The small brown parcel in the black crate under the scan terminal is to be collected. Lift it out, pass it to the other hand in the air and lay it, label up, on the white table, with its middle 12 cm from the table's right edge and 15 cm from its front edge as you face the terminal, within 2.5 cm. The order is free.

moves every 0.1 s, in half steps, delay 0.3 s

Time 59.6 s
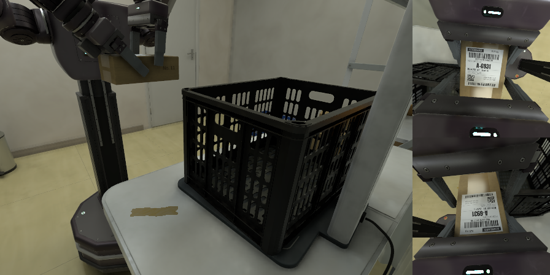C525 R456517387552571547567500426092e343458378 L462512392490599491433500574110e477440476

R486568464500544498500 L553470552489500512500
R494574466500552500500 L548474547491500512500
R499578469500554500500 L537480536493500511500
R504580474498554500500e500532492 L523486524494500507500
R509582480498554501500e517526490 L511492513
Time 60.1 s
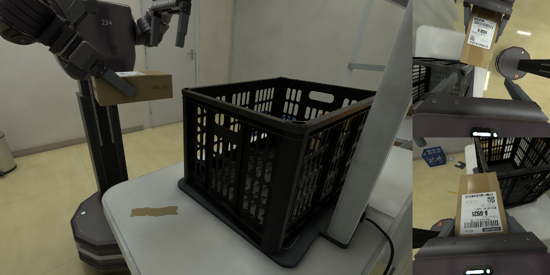C525 R452529379562570535549500413092e334465376 L474502404484597484432501574110e487438492

R514582485498554501500e534530486
R517580490498554500500e549534485
R520582494499554498500e563536486
R523582499499554498500 L499500504
R522580501498554500500
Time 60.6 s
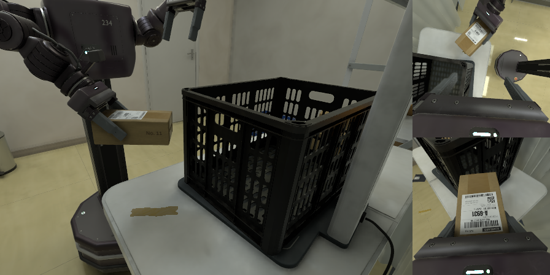C525 R454553372570571498498499400092e335474374 L481498409478595480433500574110e491440500

R522580503498554500500
R521580505499554498500e599570509
R519578509500552498500e594578520
R515574508502548499500e583584532
R508566508502534499500e558570531
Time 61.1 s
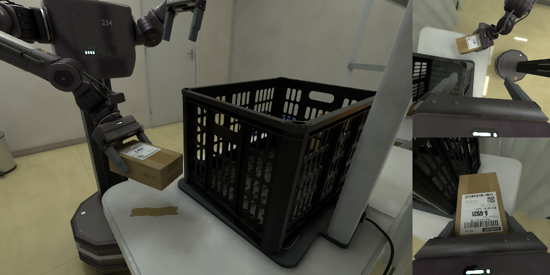C525 R460576370560570462448498415092e356487372 L481499409478596480432500574110e491440500

R502554507500516500500e534544521
R499536504e520522513
R498522501
R498508500
hold
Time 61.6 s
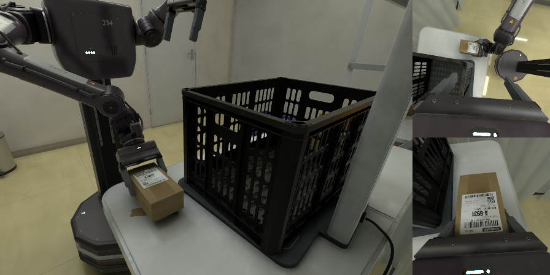C525 R463596372543570443420500440092e374506378 L481499409478596480432500574110e491440500

R499500504500500500500
hold
hold
R498500501
hold
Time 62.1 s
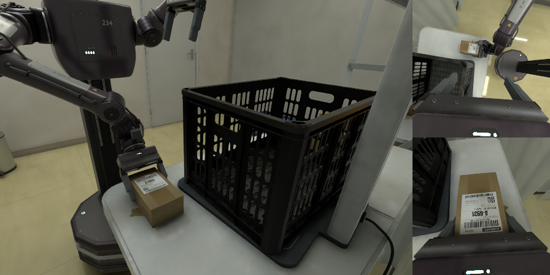C525 R463599372543570443420500440092e374507378 L481499409478596480432500574110e491440500

L496500501
hold
hold
R498500501500500500518
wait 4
L498498501
hold
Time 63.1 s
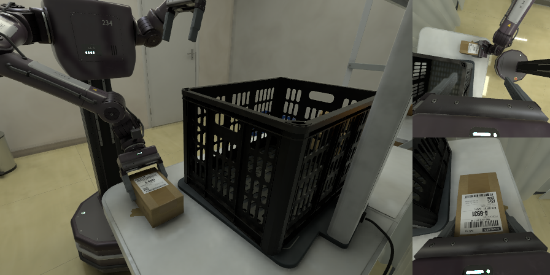C525 R463599372543570443420500440096e374507378 L480499409478596480432500574110e491440500

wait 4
R494490507
R488478514e481510495
R482464522e471514493
R474452531e473508493
R470440538e464520495
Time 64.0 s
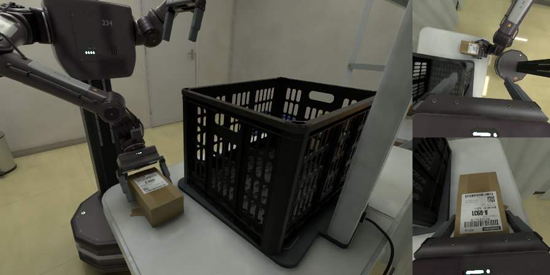C525 R463599372543570443420500440110e374507378 L481499409478596480432500574110e491440500

R469434542e460540503
R470436540e466558514
R473440537e475574525
R477452527e486574532
R485466519e498564534
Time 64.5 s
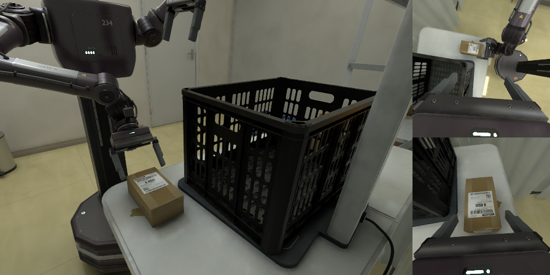C525 R456585381543570443420500439110e364513377 L480499409478596480432500574110e491440500

R491482510e500540527
Re502514511
hold
hold
hold
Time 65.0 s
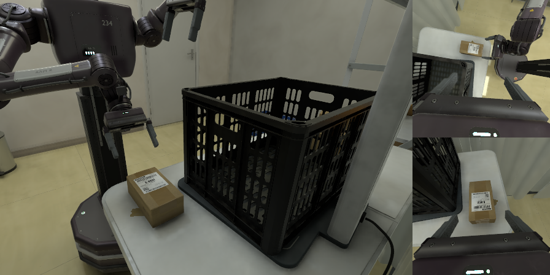C525 R451574387543570443420500439110e360530384 L480499409478596480432500574110e491440500

L498498501
hold
hold
hold
hold
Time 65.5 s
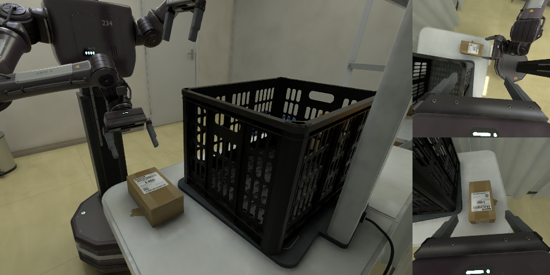C525 R451574387543570443420500440110e360531384 L480499409478596480433500574110e491440500

hold
hold
hold
hold
hold
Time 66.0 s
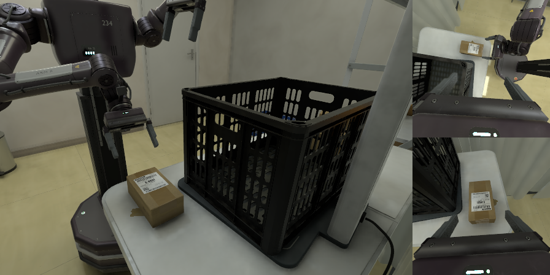C525 R451574387543570443420500440110e360531384 L480499409478596480432500574110e491440500

done
